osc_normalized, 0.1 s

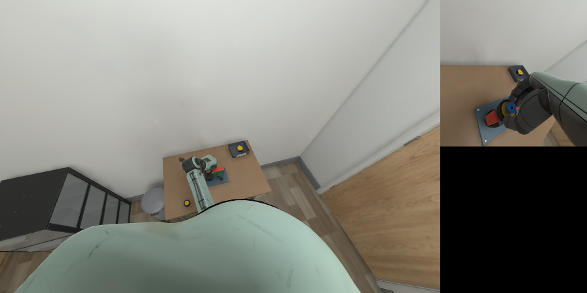R 457 296 170, -4 0 -100, 98 -21 -4, 34, tips 20 30 149, 31 83 150, 9 82 150, -13 48 75. Base. Head 26 54. Camera 95 31 1024, 53 26 -81, 44 -90 0

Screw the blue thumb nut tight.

[0.000, 0.000, 0.000, 0.016, -0.001, 0.200, 0.43, 0.000, 0.000, 0.000, -0.001, 0.000, 0.009, 0.000, 0.000, 0.000, 0.000, 0.000, 0.000, 0.000, 0.000, 0.000, 0.000, 0.000]
